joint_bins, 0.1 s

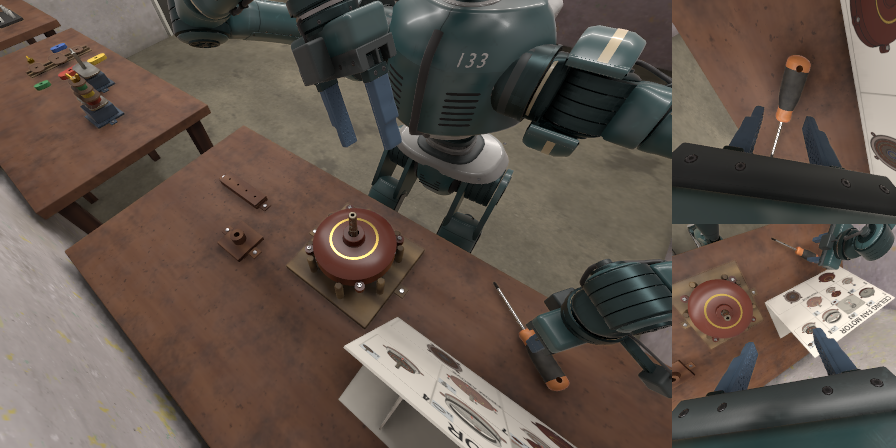R joints 111 21 -66 101 -70 87 -83, 366 43 377, 11 47 -88, 11 87 48, 70. L joints 111 87 -118 127 -92 90 95, 307 372 77, -10 5 -99, 81 -57 -11, 50. Torso joints 379. Base. Camera 604 220 623, -39 -41 -82, -64 77 -8

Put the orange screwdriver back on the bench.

128 128 128 128 128 128 128 163 131 128 132 128 132 134 128 115 128 128 128 128
